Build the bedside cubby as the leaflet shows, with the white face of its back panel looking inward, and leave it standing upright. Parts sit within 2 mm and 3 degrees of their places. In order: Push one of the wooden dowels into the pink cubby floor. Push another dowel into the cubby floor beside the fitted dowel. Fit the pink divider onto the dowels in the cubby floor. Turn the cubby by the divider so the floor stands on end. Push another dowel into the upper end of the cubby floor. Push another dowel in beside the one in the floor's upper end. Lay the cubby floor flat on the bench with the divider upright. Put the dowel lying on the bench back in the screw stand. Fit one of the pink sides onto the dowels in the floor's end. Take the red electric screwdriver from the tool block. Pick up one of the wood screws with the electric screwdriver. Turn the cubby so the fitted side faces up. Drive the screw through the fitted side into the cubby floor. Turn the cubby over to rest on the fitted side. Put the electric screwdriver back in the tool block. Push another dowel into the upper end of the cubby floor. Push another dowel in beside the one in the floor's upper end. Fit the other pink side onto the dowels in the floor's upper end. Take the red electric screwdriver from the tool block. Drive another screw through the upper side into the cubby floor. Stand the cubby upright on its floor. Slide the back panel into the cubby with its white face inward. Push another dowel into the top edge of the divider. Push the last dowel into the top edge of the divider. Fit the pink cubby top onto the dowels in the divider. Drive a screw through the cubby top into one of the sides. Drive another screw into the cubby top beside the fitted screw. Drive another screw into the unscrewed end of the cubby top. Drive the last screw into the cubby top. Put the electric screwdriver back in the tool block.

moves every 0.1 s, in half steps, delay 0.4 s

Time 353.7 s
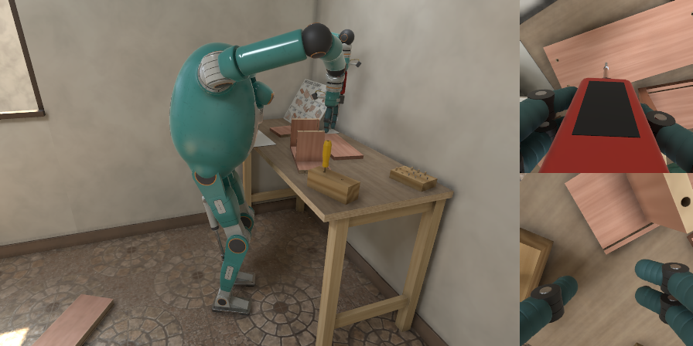C524 R564591573498600503528498596044t500469646i512530646m488530646e539507505 L600565658500600502477502403035t500525645i512473646m488474646e536520693

R481504534498478498500
R489504517
R498500504500498500500
hold
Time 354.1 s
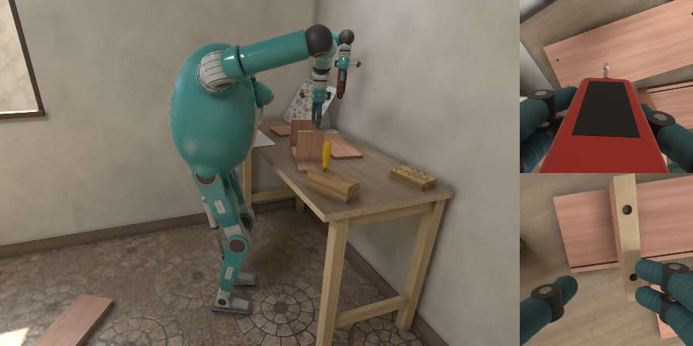C524 R557592586499600501500499600044t500469646i512530646m488530646e541507517 L600565658500600502477502403035t500525645i512473646m488474646e535520693

hold
hold
R500520500500504500500t500505500i500496501m500496501
R500540500500506500500
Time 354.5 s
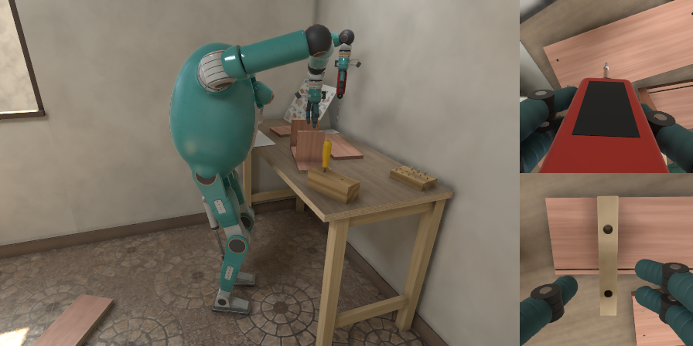C524 R555592589500600500493500600044t500469646i512530646m488530646e541508519 L600565658500600502477502403035t500525645i512473646m488474646e536520692

R500540500500504500500t500505500i500495500m500495500
R502530500t500501500i500499500m500499500
R502526500t500509497i500493498m500493498
R500528500t500502500i500497500m500497500
R500538500t500508498i500493498m500493498
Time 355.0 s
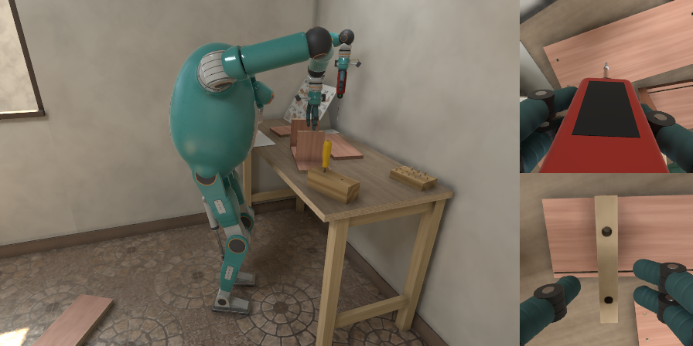C524 R555599589500600500496500600036t500474646i512526647m488527647e542511520 L600566658500600502477502403035t500525645i512473646m488474646e536520693

R500552500t500497501i500501500m500500501e507524510
R500564500e507532513
R500568500i500503501e505540514
R502558500m500501500
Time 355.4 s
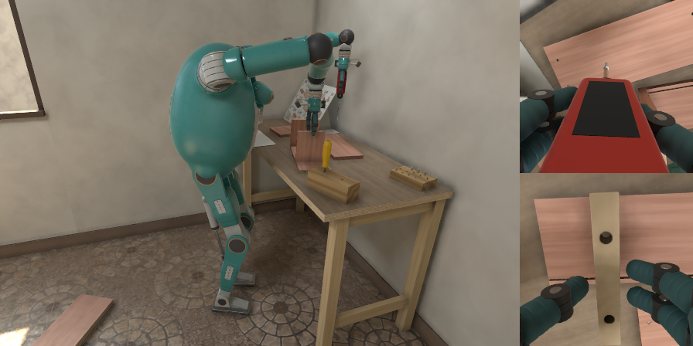C524 R555605589500600500496500600026t500479645i512521646m488522646e543516521 L600565658500600502477502403035t500525645i512473646m488474646e535520693

R500544500
R500524498
R500508498
hold
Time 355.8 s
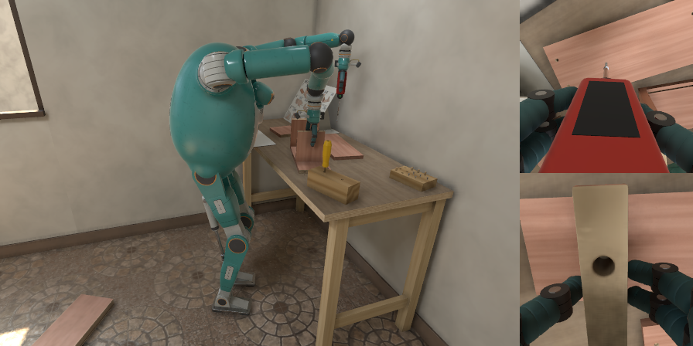C524 R555619589500600500496500600030t500476645i512523646m488522647e545524524 L600565658500600502477502403035t500525645i512473646m488474646e535520693

hold
hold
Rt500503500i500496500m500496500
Rt500504500i500495500m500495500
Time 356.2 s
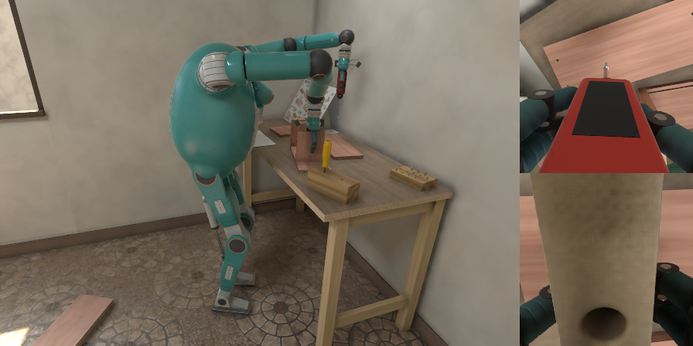C524 R555622589500600500496500600030t500476645i512523646m488523647e545526524 L600565658500600502477502403035t500525645i512473646m488474646e535520693

Rt500504500m500495500
Rt500504500i500495500m500495500
Rt500504500i500495500m500495500
Rt500504500i500495500m500499500
R500500500t500504501i500501500m500501500
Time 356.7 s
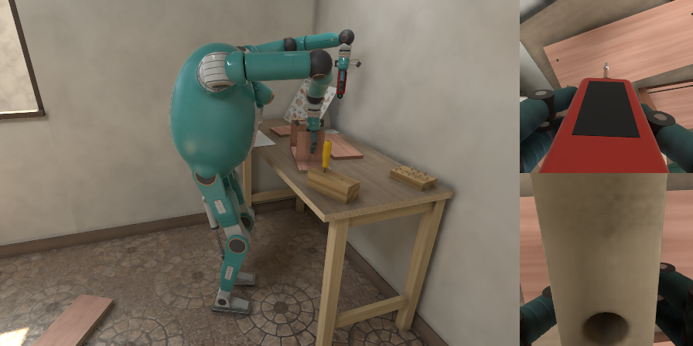C524 R555622589500600500496500600022t500479645i512519646m488519647e545526524 L600565658500600502477502403035t500525645i512473646m488474646e535520693

Rt500504501
Rt500507497i500492497m500493497
Rt500524487i500477491m500478491
Rt500538472i500465481m500466482
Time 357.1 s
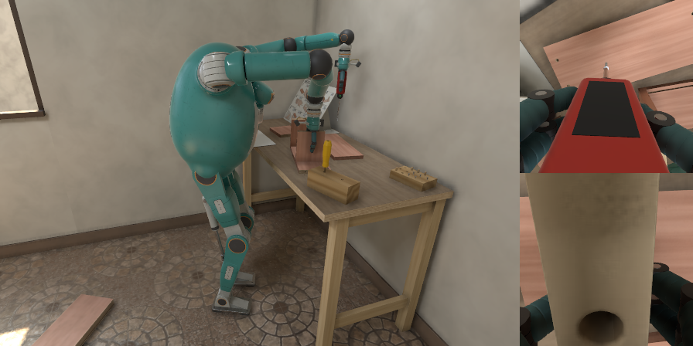C524 R555622589500600500496500600016t500485646i512518647m488518647e545526524 L600565658500600502477502403035t500525645i512473646m488474646e535520693

Rt500541467i500462478m500464479
Rt500541467m500464479
Rt500540468
hold
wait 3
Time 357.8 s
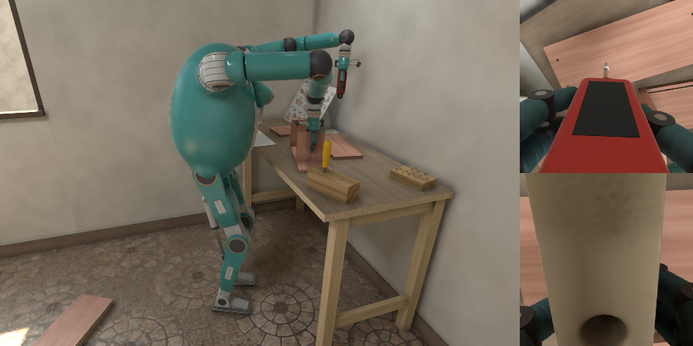C524 R555623589500600500496500600011t500487644i512515646m488515646e545526524 L600565658500600502477502403035t500525645i512473646m488474646e535520693

R500496500
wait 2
R500494498508500499500 Lt500457477i500541478
R500494498518500501500
R498494498522500500500
R498488498524500500500
R498460498524502500500
R500434500526502500500t500538471i500461477m500462478e487470439 Lt500455475i500540479m500538481
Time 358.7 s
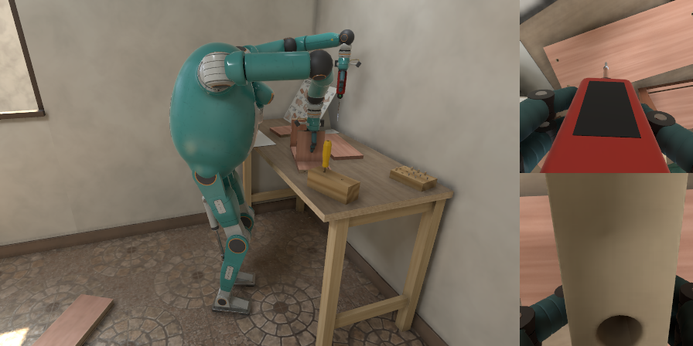C524 R555622589500600507496493600011t500488644i512516646m488515646e545527520 L600565658500600502477502403035t500526645i512474646m488474646e535520693

R502426504534506499500
R500434498538512499500
R500448498540516499500
R502458500542516497500
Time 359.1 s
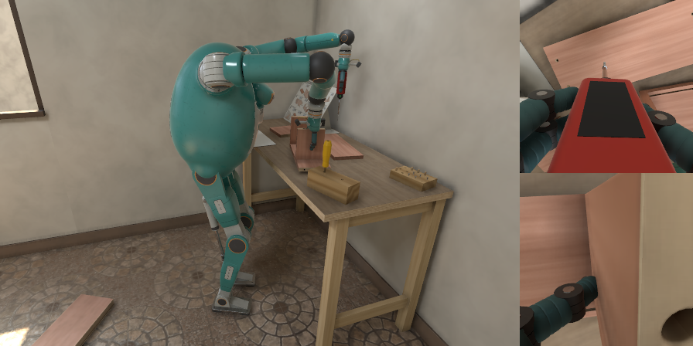C524 R555615589500597523497477597010t500488643i512515647m488515647e543524509 L600565658500600502477502403035t500526645i512474646m488474646e535520693

R502468500542516497500
R500474500540518495500
R500478502540518493500
R500482502539518491500
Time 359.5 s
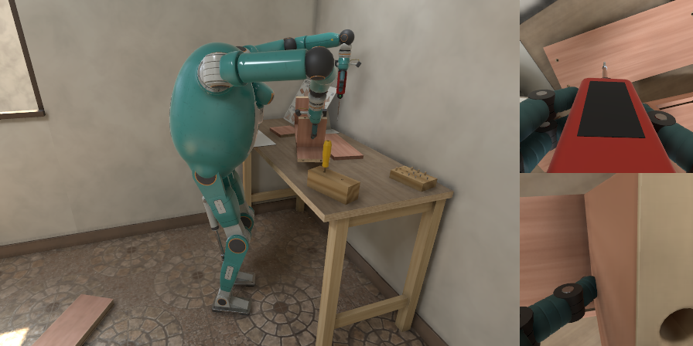C524 R556604589505588547507453588010t500487643i512515647m488515647e539524494 L600565658500600502477502403035t500526645i512474646m488474646e535520693

R500486502539520491500
R498490504537520491500
R500492504537518489500
R500496502539518485500
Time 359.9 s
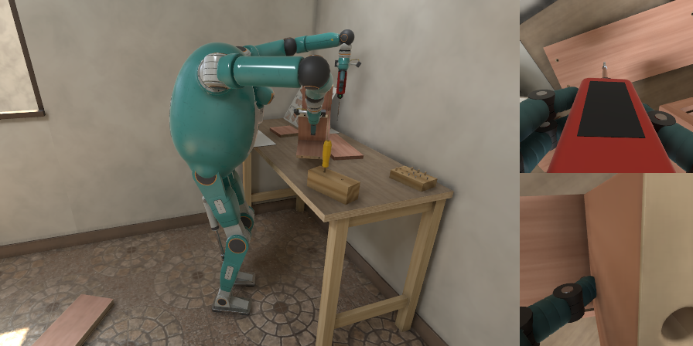C524 R557600590516574566515432572010t500487644i512514647m488514647e533531482 L600565658500600502477502403035t500526645i512474646m488474646e535520693

R500500502539516483500
R498504504537516483500
R500506506537516481500
R500512506537516481500
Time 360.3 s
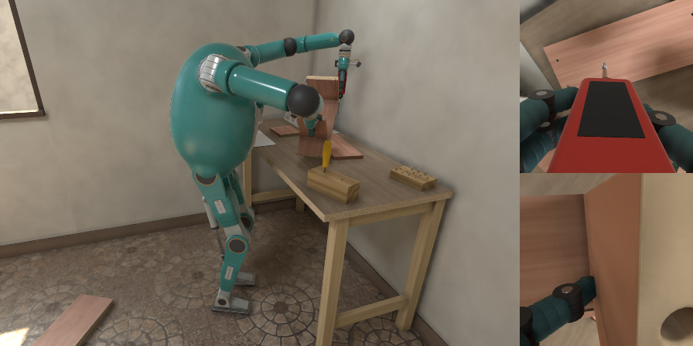C524 R557599591532554578520416551010t500486644i512514647m488514647e524553473 L600565658500600502477502403035t500526645i512474646m488474646e535520693

R500524504535512481500
R498538502529508484500
R496544498521504486500
R494542496517500489500
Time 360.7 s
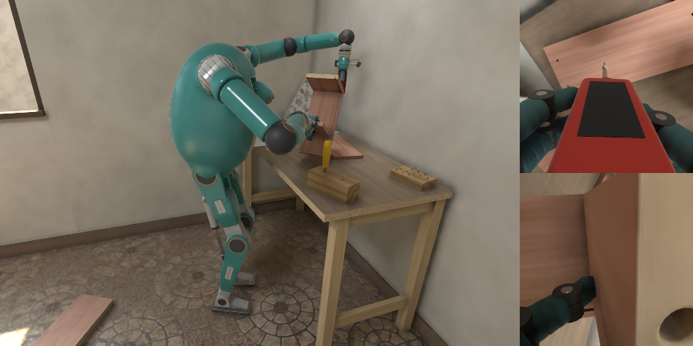C524 R558601592546531583515405527010t500486644i512514647m488514647e507580472 L600565658500600502477502403035t500526645i512474646m488474646e535520693

R487532485517500491500
R480524471517500491500
R477524466515500491500
R480524469513500491500
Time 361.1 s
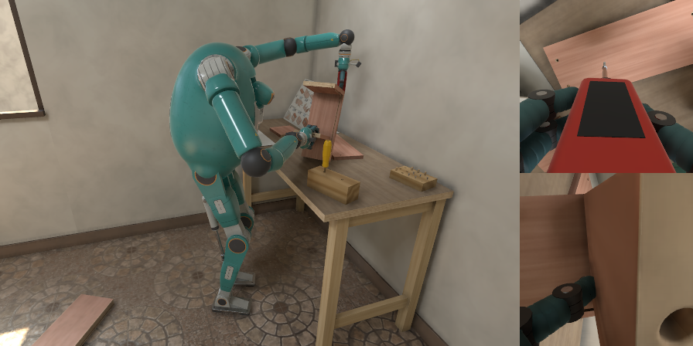C524 R558611592552514585507401512010t500486644i512514647m488514647e492595477 L600565658500600502477502403035t500526645i512474646m488474646e535520693

R489516483508500495500
hold
hold
hold
